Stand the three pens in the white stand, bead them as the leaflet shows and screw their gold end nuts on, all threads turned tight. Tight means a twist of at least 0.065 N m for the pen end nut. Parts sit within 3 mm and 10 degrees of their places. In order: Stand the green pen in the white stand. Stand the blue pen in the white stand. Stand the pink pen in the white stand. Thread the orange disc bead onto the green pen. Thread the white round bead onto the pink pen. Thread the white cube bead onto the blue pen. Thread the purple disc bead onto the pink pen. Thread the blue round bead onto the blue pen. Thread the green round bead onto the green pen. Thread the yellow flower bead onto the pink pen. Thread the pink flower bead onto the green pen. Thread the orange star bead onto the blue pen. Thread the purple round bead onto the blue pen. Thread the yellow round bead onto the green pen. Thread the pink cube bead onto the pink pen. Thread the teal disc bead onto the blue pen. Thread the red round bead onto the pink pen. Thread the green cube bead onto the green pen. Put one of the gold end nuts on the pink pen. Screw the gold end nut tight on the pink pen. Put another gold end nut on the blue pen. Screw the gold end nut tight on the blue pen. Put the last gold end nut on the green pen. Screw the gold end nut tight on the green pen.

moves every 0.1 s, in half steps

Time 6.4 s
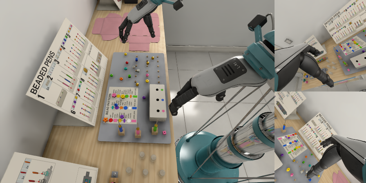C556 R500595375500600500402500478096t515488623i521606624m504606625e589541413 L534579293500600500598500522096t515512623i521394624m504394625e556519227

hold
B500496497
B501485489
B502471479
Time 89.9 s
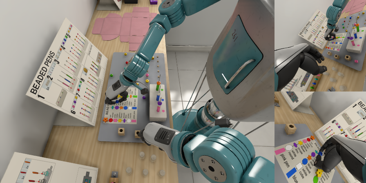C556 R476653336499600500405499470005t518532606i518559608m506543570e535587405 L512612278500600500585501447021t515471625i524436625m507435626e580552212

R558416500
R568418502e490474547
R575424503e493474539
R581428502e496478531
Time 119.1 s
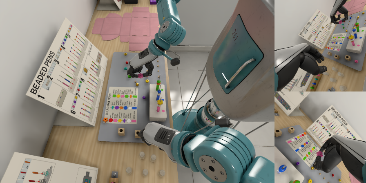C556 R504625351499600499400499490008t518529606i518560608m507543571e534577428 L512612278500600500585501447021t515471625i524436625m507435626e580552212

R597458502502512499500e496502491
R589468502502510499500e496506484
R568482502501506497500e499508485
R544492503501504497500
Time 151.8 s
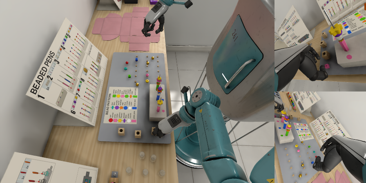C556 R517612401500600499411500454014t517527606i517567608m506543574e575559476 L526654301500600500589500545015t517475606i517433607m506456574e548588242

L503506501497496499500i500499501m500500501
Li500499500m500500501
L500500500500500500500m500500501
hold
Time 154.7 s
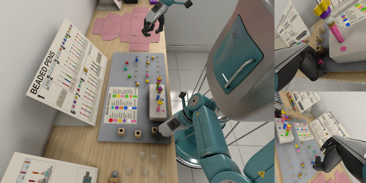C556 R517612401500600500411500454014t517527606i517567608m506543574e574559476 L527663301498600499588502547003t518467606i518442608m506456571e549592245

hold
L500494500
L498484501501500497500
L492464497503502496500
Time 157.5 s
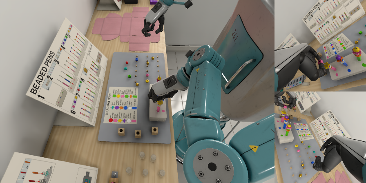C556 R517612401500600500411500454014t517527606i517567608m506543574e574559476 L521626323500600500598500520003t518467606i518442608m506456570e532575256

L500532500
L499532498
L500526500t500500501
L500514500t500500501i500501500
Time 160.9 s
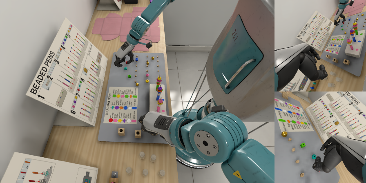C556 R481655395500600500411500455015t517526606i517568608m506543574e551580454 L512612286500600500584500446013t517473606i517434607m506456574e574554213

L500500500500500500500
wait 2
R500508500
R502520499499502503500
R502532499
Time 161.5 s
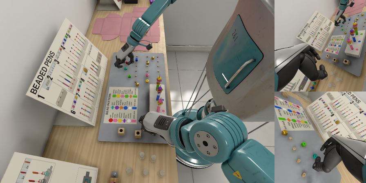C556 R482658395499600499411499455015t517526606i517568608m506543574e552582453 L512612286500600500584500446013t517473606i517434607m506456574e574554213

R502536499497500504500
R502532499
R500522500
R500510500501500502500
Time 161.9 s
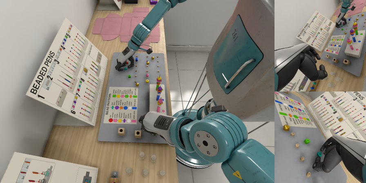C556 R482663395498600498411497455015t517526606i517568608m506543574e552585452 L512612286500600500584500446013t517473606i517434607m506456574e574554213

hold
R500500500
Rt500503500i500497500
Rt500505500i500495500
hold
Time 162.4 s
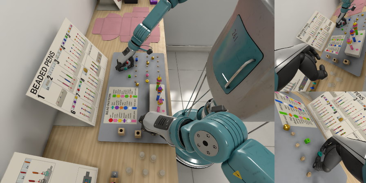C556 R482664395497600499411497455012t517528606i517566608m506543574e552586451 L512612286500600500584500446013t517473606i517434607m506456574e574554213

Ri501495500
Ri501495500
Rt500501500i501495500
Rt500502500i500497500
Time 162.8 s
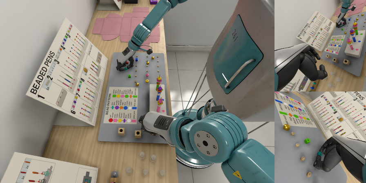C556 R482663395497600499411497455006t517531606i518561608m506543574e552586451 L512612286500600500584500446013t517473606i517434607m506456574e574554213

Rt500499499i500499499
Rm500500498
hold
Rt500502500i500498500m500500498
Rm500500498
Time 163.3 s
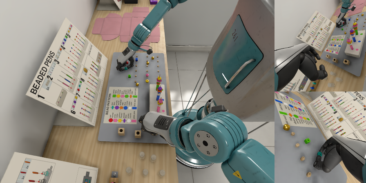C556 R482663395497600499411497455006t517531606i518560608m506543572e552586451 L512612286500600500584500446013t517473606i517434607m506456574e574554213

hold
hold
R500490500501500497500
R501474497502500495500
R508454485
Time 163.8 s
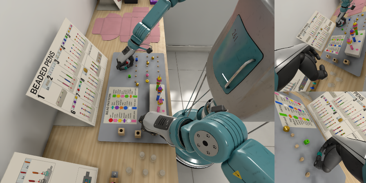C556 R482661394499600499411499455005t517531606i518560608m506543570e552584452 L512612286500600500584500446013t517473606i517434607m506456574e574554213

R519438470e496474513
R532426453e494474510
R541424439
R547426429
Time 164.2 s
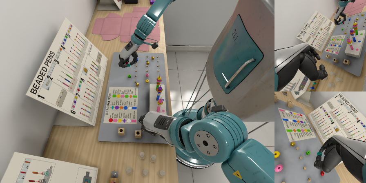C556 R487648387499600500411499455005t517531606i518560608m506543570e551579454 L512612286500600500584500446013t517473606i517434607m506456574e574554213

R552432425
R554436421502498499500
R553440419
R557446418499498498500e465496457
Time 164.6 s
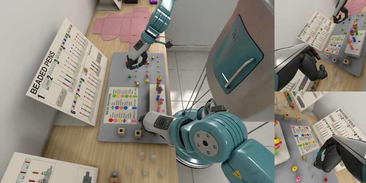C556 R499632369499600500411499455005t517531606i518560608m506543570e546579449 L512612286500600500584500446013t517473606i517434607m506456574e574554213

R559450417e461496448
R560454414
R560460414
R557468418
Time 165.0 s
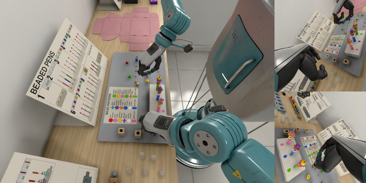C556 R512623351500600500411499454005t517531606i518560608m506543570e538579436 L512612286500600500584500446013t517473606i517434607m506456574e574554213

R552476425
R539486444500498500500
R525494465
R512498485
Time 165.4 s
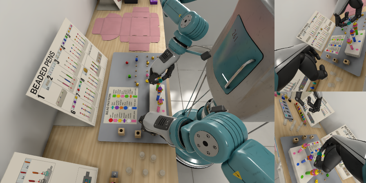C556 R521619339499600500411499454005t517531606i518560608m506543570e534581423 L512612286500600500584500446013t517473606i517434607m506456574e574554213

R504500496
hold
hold
R499508498
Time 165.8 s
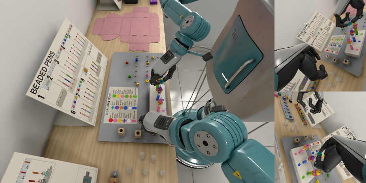C556 R521619338500600500411499454005t517531606i518560608m506543570e534581422 L512612286500600500584500446013t517473606i517434607m506456574e574554213

R497516499
R497524499e503504501
R498526501
R500522500
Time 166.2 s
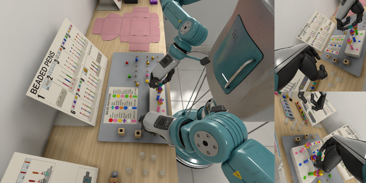C556 R521624338500600500411500454005t517531606i518560608m506543570e535583423 L512612286500600500584500446013t517473606i517434607m506456574e574554213

R500518500
R500516500
R500516500502500499500
Ri500499500
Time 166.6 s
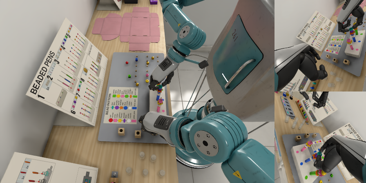C556 R521627338500600500411500454005t517531606i518560608m506543570e536584423 L512612286500600500584500446013t517473606i517434607m506456574e574554213

Rt500499500i500501500
R500500500t500498500i500502500
Rt500497501i500502500
Rt500497500i500503500
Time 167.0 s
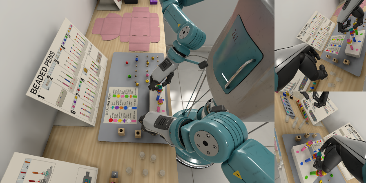C556 R521627338500600500411500453009t517529607i518562609m506543570e536585423 L512612286500600500584500446013t517473606i517434607m506456574e574554213

Rt499495501i499507500m500500501
Rt500497499i499506499m500500503
Rt500499500
hold
Rm500500501
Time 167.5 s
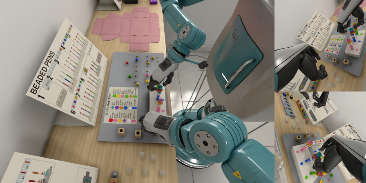C556 R521627338500600500411500454015t517526607i517568608m506543573e536585423 L512612286500600500584500446013t517473606i517434607m506456574e574554213

hold
hold
R500486500
R499472503
R491456513t500501499i500498499m500500499
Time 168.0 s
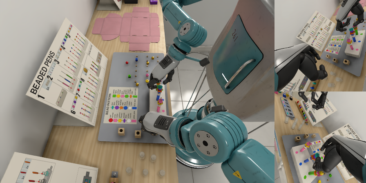C556 R521624338500600500412500453015t517526607i517568608m506543574e535583423 L512612286500600500584500446013t517473606i517434607m506456574e574554213

R481448530t500501500i500499500m500500501
R467462555i500499500m500501500
R455484576m500500501e518472580
R447508591e532478591
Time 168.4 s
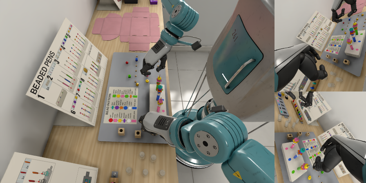C556 R513617351500600500412500453013t517527607i517567608m506543574e536578433 L512612286500600500584500446013t517473606i517434607m506456574e574554213

R444526593e542488588
R446540592500498500500e547494579
R448544589
R450550588500496500500
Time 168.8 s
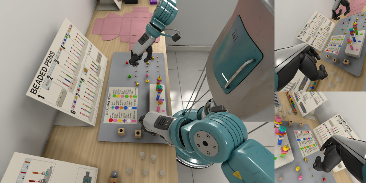C556 R501626370500600500412500452013t517527607i517567608m506543574e545576450 L512612286500600500584500446013t517473606i517434607m506456574e574554213

R450554588500492500500
R452558587500492500500
R454560586500492500500
R456564582500492500500
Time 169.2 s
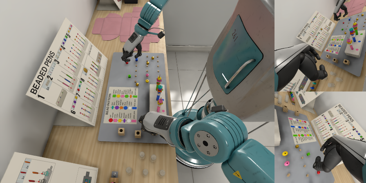C556 R491638389501600500415501447013t517527607i517567608m506543574e553575459 L512612286500600500584500446013t517473606i517434607m506456574e574554213

R457566580499492503500e513498512
R463566573499492503500
R467562564500494500500
R480548544500496500500
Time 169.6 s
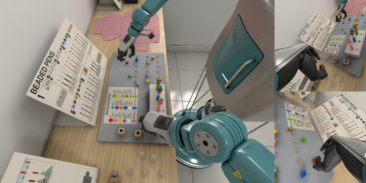C556 R484652403500600500418500443013t517527607i517567608m506543574e555576460 L512612286500600500584500446013t517473606i517434607m506456574e574554213

R488532526501496502500
R496516511
hold
R500500500
hold
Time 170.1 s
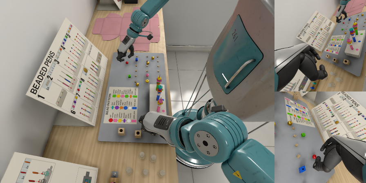C556 R483655405499600500419500441013t517527607i517567608m506543574e555577459 L512612286500600500584500446013t517473606i517434607m506456574e574554213

hold
R500508500
R500518500
R502530499
R502538499
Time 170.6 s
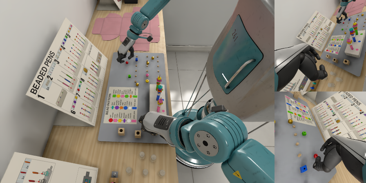C556 R483658405500600500419500441013t517527607i517567608m506543574e555579458 L512612286500600500584500446013t517473606i517434607m506456574e574554213

R500532500
R498522501
hold
R502504499
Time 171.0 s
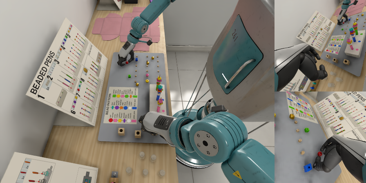C556 R483663405500600500419500441013t517527607i517567608m506543574e554581456 L512612286500600500584500446013t517473606i517434607m506456574e574554213

hold
Rt500502500i500497500
Rt500504500i500495500
R498500501499500498500t500504500
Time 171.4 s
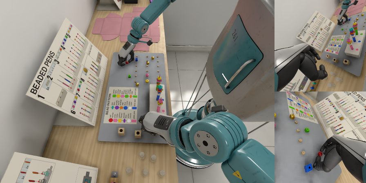C556 R483663405499600500419500441011t517529607i517565608m506543574e554581456 L512612286500600500584500446013t517473606i517434607m506456574e574554213

Rt500503500i500495500
R500500500t500502500i500495500
Rt500502500i500495500
Rt500500499i500499500
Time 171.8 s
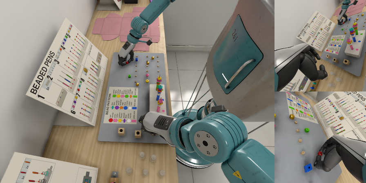C556 R483663405500600500419500441005t517532607i518560608m506543574e554581456 L512612286500600500584500446013t517473606i517434607m506456574e574554213

Rt500499499i500500499m500500499
Ri500500499m500500498
Rt501501499i501498499m500500497
Ri500498500
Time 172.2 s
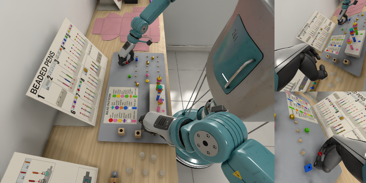C556 R483663405500600500419500441006t517531606i518560607m507543572e554581456 L512612286500600500584500446013t517473606i517434607m506456574e574554213

hold
Rt500501500m500500499
hold
R500494500
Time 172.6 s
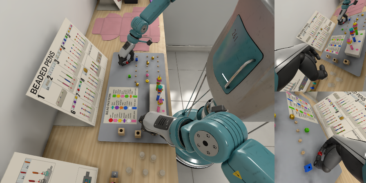C556 R483663405500600500419500441005t518532606i518559608m507543571e554581456 L512612286500600500584500446013t517473606i517434607m506456574e574554213

R500484500
R503466492500502500500
R505448479
R512434462500502500500
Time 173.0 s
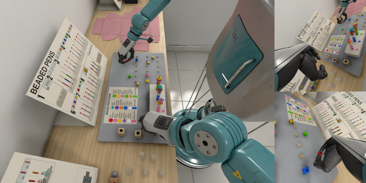C556 R484657403500600500418500442005t518532606i518560608m507543571e555579458 L512612286500600500584500446013t517473606i517434607m506456574e574554213

R520426443500504500500
R528428427500504500500
R530434418500504500500e481490489
R535440413500504500500
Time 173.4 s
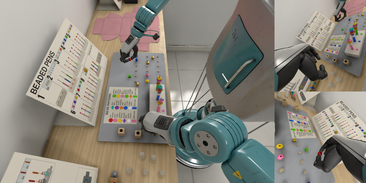C556 R489642389500600500417500444005t518532606i518560608m507543571e553576458 L512612286500600500584500446013t517473606i517434607m506456574e574554213

R536446410500504500500
R536452408500504500500
R541458408499504498500
R543460407499504498500
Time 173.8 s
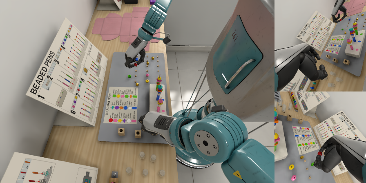C556 R496632372500600500415500447005t518532606i518560608m507543571e547578450 L512612286500600500584500446013t517473606i517434607m506456574e574554213

R542462405500504500500e456504435
R544466404502504499500e456504426
R546470405502504499500e460506420
R548474404500504500500e465508412
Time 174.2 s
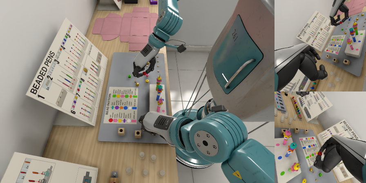C556 R505624352500600500414500450005t518532606i518560608m507543571e538579435 L512612286500600500584500446013t517473606i517434607m506456574e574554213

R548478404500504500500e468508406
R548482409500504500500e477508404
R545486417e484508410
R538490434500502500500e492506426
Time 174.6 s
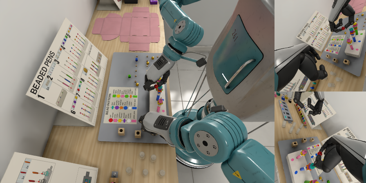C556 R517619331500600500412500452005t518532606i518560608m507543571e532581415 L512612286500600500584500446013t517473606i517434607m506456574e574554213

R527496455e497504450
R514498475
R506500490
hold
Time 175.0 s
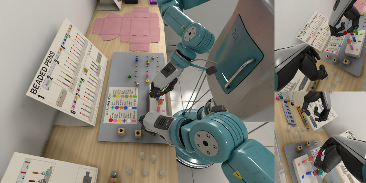C556 R520619324500600500412500453005t518532606i518560608m507543571e532581408 L512612286500600500584500446013t517473606i517434607m506456574e574554213

hold
R500510500
R499520503498500501500
R499526503
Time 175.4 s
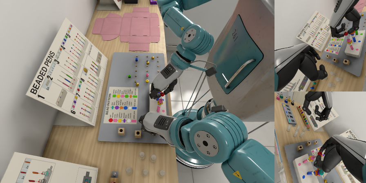C556 R520621324500600500412500453005t518532606i518560608m507543571e533582409 L512612286500600500584500446013t517473606i517434607m506456574e574554213

R499526503
R500526500
R500522500
R500522500
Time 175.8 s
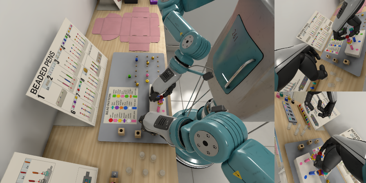C556 R520626324500600500412500453005t518532606i518560608m507543571e534585409 L512612286500600500584500446013t517473606i517434607m506456574e574554213

R498520501
R500514500i500499500
Rt500499500i500501500
Rt500498500i500502500
